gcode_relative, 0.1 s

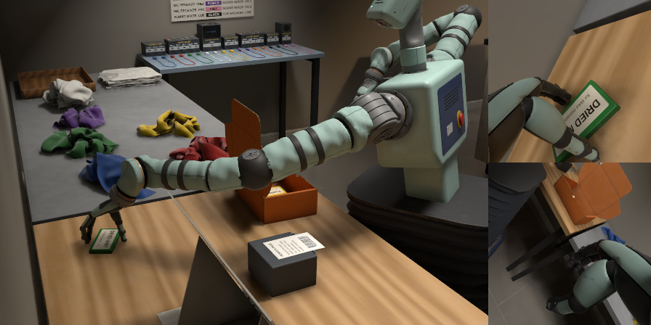R 326 -326 144, 9 0 -100, 26 97 2, 50, tips 13 8 104, 18 71 105, 3 71 105. L 610 619 14, -3 6 -100, -84 -55 -1, 77, tips 12 5 105, 18 -84 105, 3 -84 106. Base. Camera -357 1420 686, 52 -77 -37, -83 -56 -2

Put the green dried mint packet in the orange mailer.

T1 G91 G1 X0.0 Y0.0 Z0.0 A0.0 B0.0 C0.0 S50.6
T2 G91 G1 X-0.2 Y-1.0 Z0.0 A0.0 B0.0 C0.0 S76.6
